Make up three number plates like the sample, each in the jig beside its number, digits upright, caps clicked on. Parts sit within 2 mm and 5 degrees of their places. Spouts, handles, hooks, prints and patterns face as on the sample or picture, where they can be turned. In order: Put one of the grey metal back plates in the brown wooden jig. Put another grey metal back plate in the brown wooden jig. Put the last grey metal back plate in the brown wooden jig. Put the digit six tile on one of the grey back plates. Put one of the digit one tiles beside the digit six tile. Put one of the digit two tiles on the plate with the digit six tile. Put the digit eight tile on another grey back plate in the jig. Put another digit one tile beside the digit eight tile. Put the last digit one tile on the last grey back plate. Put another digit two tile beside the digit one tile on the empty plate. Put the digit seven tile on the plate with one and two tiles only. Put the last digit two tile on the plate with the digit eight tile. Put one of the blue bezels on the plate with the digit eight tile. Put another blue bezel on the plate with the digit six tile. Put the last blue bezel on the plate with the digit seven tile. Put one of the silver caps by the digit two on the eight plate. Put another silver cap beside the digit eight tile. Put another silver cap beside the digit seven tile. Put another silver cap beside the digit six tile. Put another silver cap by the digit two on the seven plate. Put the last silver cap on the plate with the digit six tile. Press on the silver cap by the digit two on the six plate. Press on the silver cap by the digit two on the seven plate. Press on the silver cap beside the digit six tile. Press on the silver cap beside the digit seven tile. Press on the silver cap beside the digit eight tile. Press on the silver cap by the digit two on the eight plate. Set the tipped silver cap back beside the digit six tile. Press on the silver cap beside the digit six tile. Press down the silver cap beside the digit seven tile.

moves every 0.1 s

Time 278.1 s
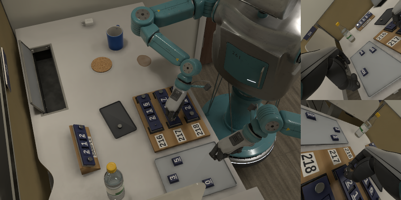C552 R529794456500600500434500425005t515533624i516560625m507544563e498733529 L568768396500600500595500532022t516479607i516427608m507456574e662739402

R501504500
R502505500
R501505500
R500504500
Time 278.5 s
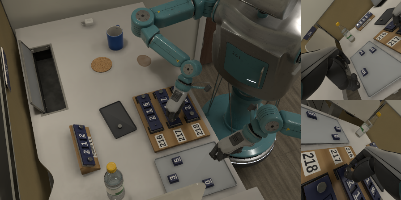C552 R530795456500600500434500425005t515533624i516560625m507544563e498734529 L568769396500600500595500532022t516479607i516427608m507456574e662739402

R500503500
hold
hold
R500500500t501509497i501491497m500501500
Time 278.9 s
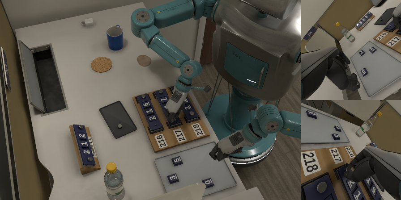C552 R529796456500600500434500425005t515533624i516561625m507544563e498734529 L568768396500600500595500532022t516479607i516427608m507456574e662739402

Rt500503499i500497499m500501500
Rt500499500i500501500m500499500
Rt500499500i500501500m500499500
R500499500t500498500i500502500
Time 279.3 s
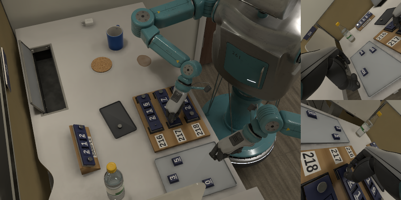C552 R530796456500600500434500425007t515531624i515562625m507544563e498734529 L568769396500600500595500532022t516479607i516427608m507456574e662739402

R500497500t500498500i500502500
R499491500t500494500i500506500m500500502
R496487500t500494500i500506500m500500504
R481489499m500500506
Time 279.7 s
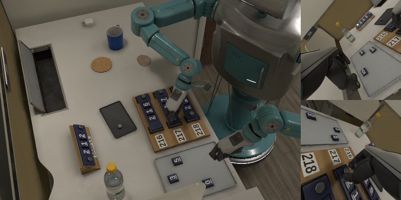C552 R529793456500600500434500425014t515527624i515567625m507544565e497733530 L568768396500600500595500532022t516479607i516427608m507456574e662739402

R463493497m499500506e493492520
R450497497i500501500m499500506e492494525
R445499496m500500502e493497524
R443500496m500500502e495499520
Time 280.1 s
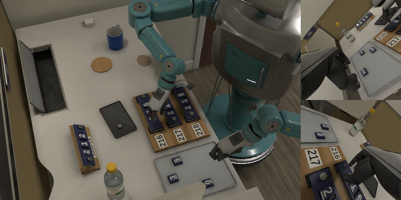C552 R510791455500600500434500425017t515525624i515570625m506544571e495730539 L568769396500600500595500532022t516479607i516427608m507456574e662739402

R442500496500501500500m500500502e497500515
R442501496e498501510
R444503496m500500502e499502506
R451508497e500504501
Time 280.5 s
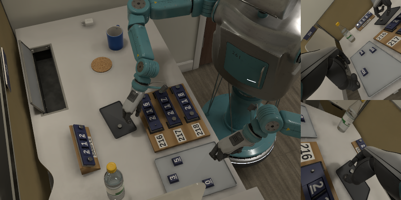C552 R485792453500600500433501426017t515525624i515570625m506543573e494731543 L568769396500600500595500532022t516479607i516427608m507456574e662739402

R460512497m500500501
R476515498
R490515499
R498509500
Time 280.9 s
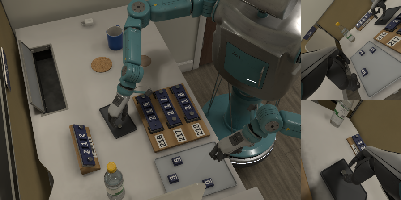C552 R474798452500600500433500425017t515525624i515570625m506543574e494734542 L568769396500600500595500532022t516479607i516427608m507456574e662739402

R500504500
hold
hold
R501503501t501501500i500498500
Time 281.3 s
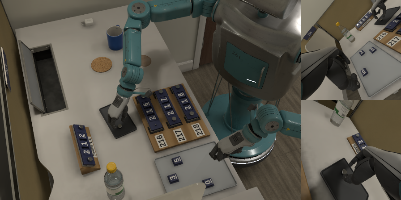C552 R474799452500600500433500426017t515525624i515570625m506543574e494734542 L568769396500600500595500532022t516479607i516427608m507456574e662738402

R501507501t501502500i500497499
R501510501t500501500i499498500
R501511500t500502500i500497500
R500509500t501507499i501493499m500500498
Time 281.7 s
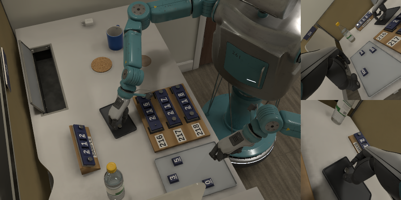C552 R474802452500600500433500426015t515526624i515568625m506543574e494736542 L568769396500600500595500532022t516479607i516427608m507456574e662738402

R500506500t500501500i500498500m500500501
Rt500498500i500502500m500500501
Rt499496501
Ri499504501
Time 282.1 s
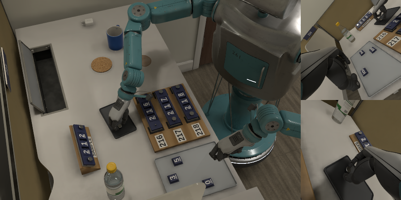C552 R474804452500600500433500426014t515526624i516566625m506543574e494737542 L568768396500600500595500532022t516479607i516427608m507456574e662738402

Ri499503501
Rt500502500i499500500
Rt500506500i500495500
R499500500
Rt500505500
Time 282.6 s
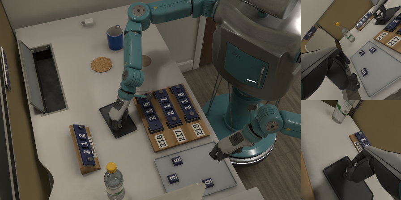C552 R474804452500600500433500426008t515531624i515564626m506543574e494737542 L568769396500600500595500532022t516479607i516427608m507456574e662738402

Rt500504500i501494500
Rt500504500i501494500
R500499500t500501499i500497499
R500494500t501506498i501494498m500500498
